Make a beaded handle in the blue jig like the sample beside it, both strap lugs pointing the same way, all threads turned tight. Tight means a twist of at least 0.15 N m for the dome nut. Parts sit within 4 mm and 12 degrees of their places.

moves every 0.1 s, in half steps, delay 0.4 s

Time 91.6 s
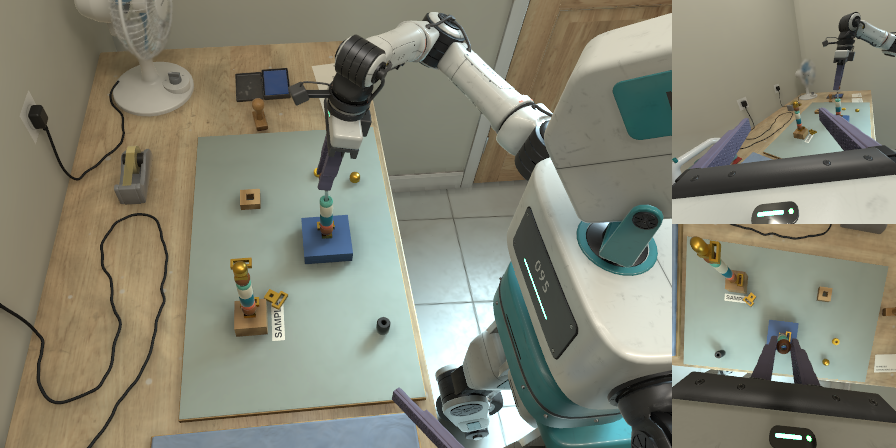C553 R498700426479598499492500600026e550664484 L510681308435507576576506564128e608728244

R500536500
R500536498
R500526500
R500514500500500500520
R500506500
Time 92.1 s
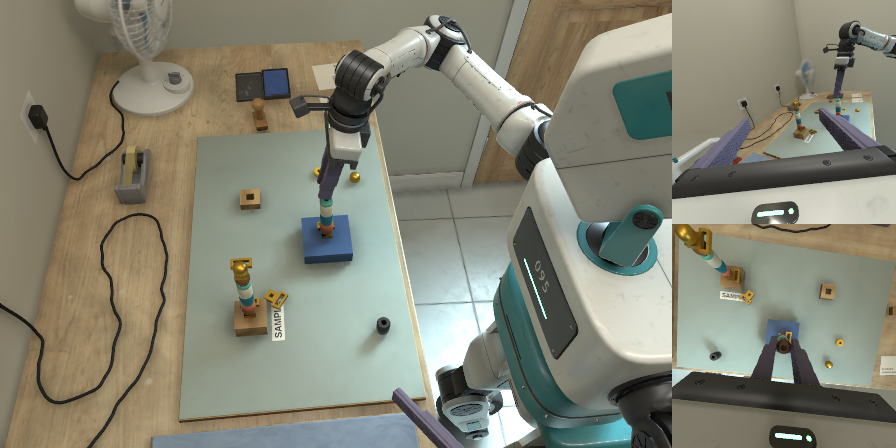C553 R498709426479598499492500600026e552667485 L510681308435507576576506564128e608728244

hold
hold
hold
hold
hold
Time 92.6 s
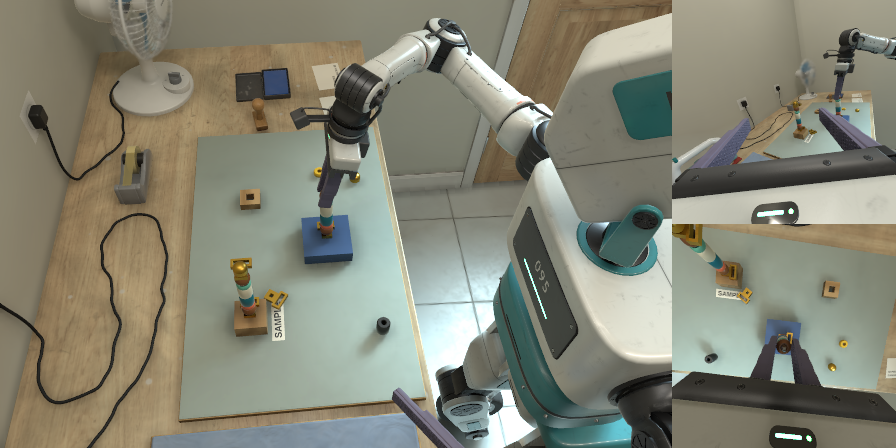C553 R498712426479598499492500600046e553669486 L510681308435507576576506564128e608728244

hold
R493500497499492502500
R480500494499482502500
R455512492499472504500
R429526486499466504500
R420540474499462504500
R422548457499462506513
R435552441497464507500e459512466
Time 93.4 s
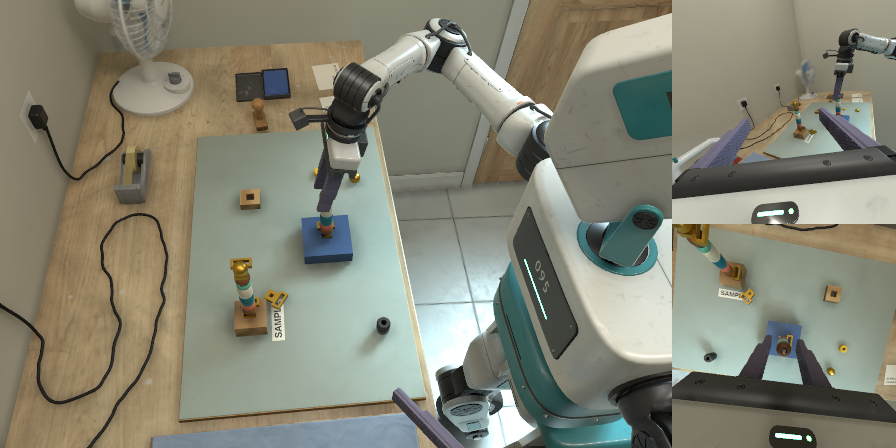C553 R493713425478597495480500598046e552669485 L510681308435507576576506564128e608728244

R451554429497464507500
R468552423497462507500
R484550422495462505500
R496546429495464505500
R502542438495464505500
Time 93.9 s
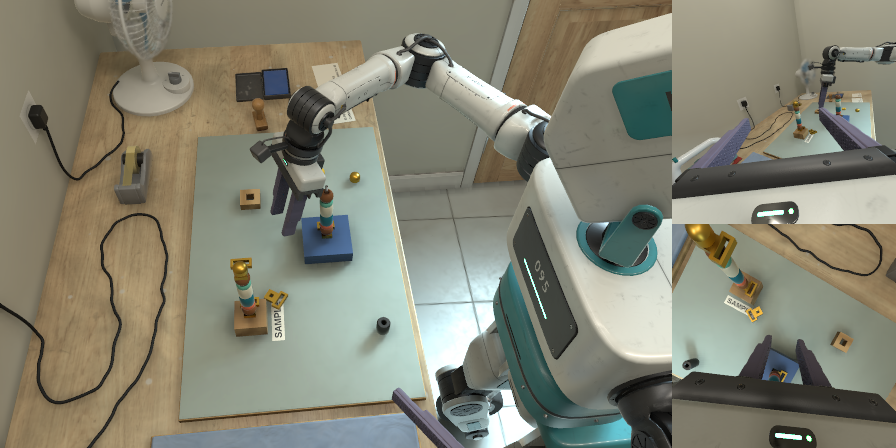C553 R474726412477596486447500585059e540673476 L510681308435507576576506564128e608728244

R507536451495464503500
R508530463497464503500
R506522480497472503500
R504514491497482503500
R501506498498488500500
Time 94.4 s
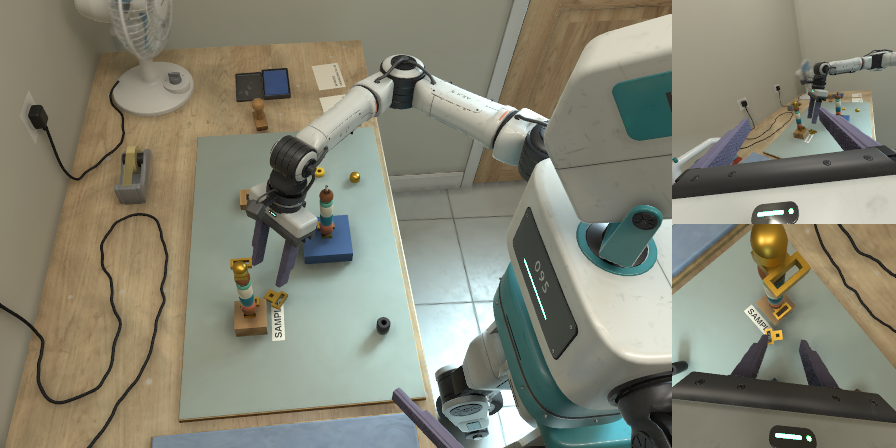C553 R472738395480595475422500563059e533680469 L510681308435507576576506564128e608728244

R501504498
R500502498500498500500
hold
hold
R502520500
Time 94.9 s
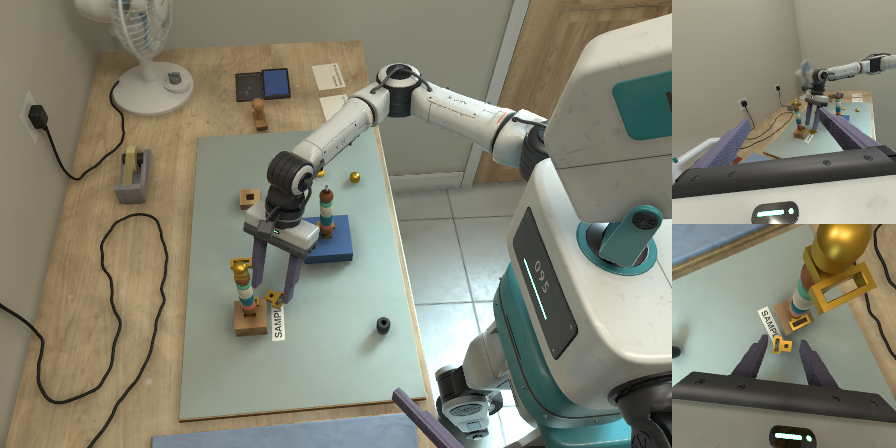C553 R473742391484594470411500546059e533682468 L510681308435507576576506564128e608728244

R502538500
R500534500
R500520500
R500510498
hold
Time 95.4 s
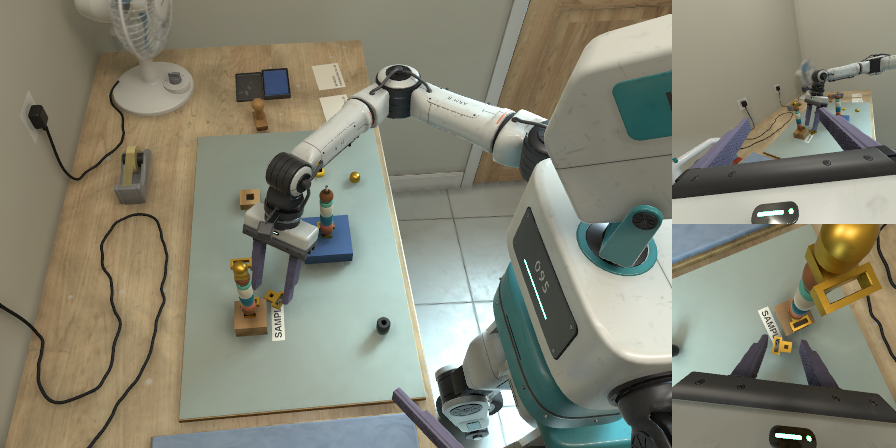C553 R474747390484594470411500546059e533684468 L510681308435507576576506564128e608728244

R500500500
hold
hold
hold
R500500500500500500460
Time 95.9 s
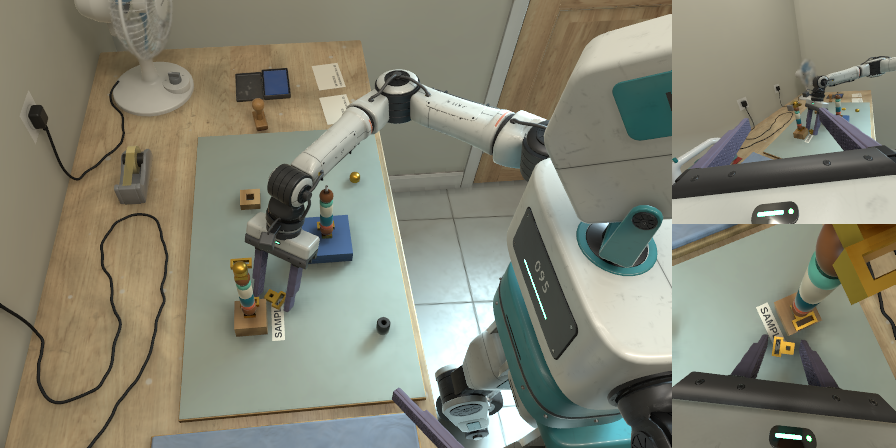C553 R474749390484594470411500546059e533685467 L510681308435507576576506564128e608728244

R500500500500500500460
R500500500500500500460
hold
R500500500500500500460
R500500500500500500490
R501490506500494500490
R504470516500484500490
R506450525498474500500
R509438537500468500500
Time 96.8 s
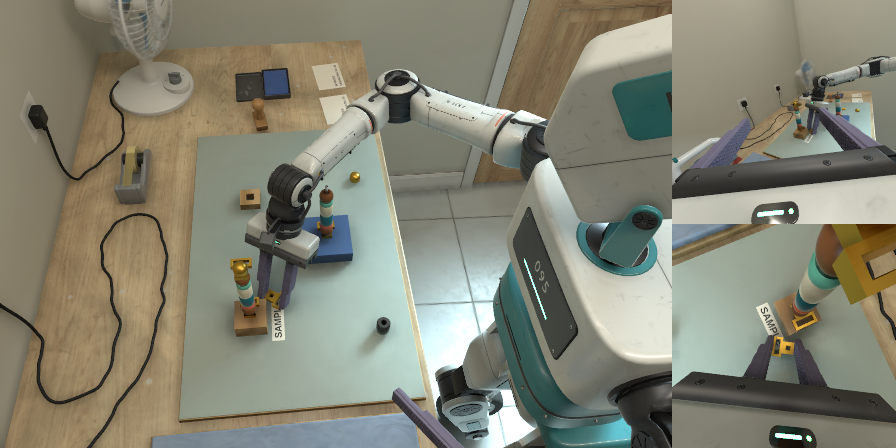C553 R474749390484594470411500546038e533685468 L510681308435507576576506564128e608728244

R509434545500464500500
R509434547500464500500
R510438543500464500500
R511440538502462500500
R513442536502462500500
